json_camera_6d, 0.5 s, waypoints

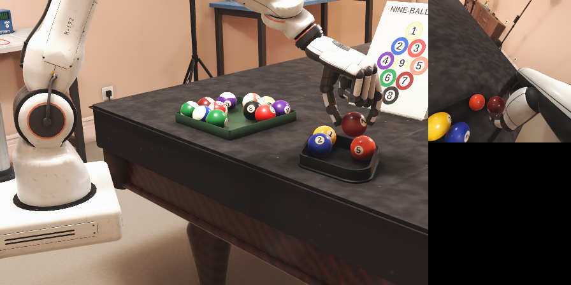R 309 -56 1436, 12 95 29, 93 -1 -37, 30, tips 21 31 176, 21 102 178, 9 64 89, -14 60 80, -31 59 72. Camera 534, -5 -95 -32
{"arm": {"position": [0.309, -0.056, 1.436], "rotation": [0.345, -0.316, 0.884, 0.931, -0.005, -0.366], "gripper": 0.030, "thumb": [0.021, 0.031, 0.176], "index": [0.021, 0.102, 0.178], "middle": [0.009, 0.064, 0.089], "ring": [-0.014, 0.060, 0.080], "little": [-0.031, 0.059, 0.072]}}

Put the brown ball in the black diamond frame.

{"arm": {"position": [0.321, -0.029, 1.431], "rotation": [0.358, -0.312, 0.880, 0.924, -0.021, -0.383], "gripper": 0.015, "thumb": [0.023, 0.057, 0.170], "index": [0.025, 0.077, 0.172], "middle": [0.009, 0.064, 0.089], "ring": [-0.014, 0.061, 0.079], "little": [-0.030, 0.059, 0.072]}}
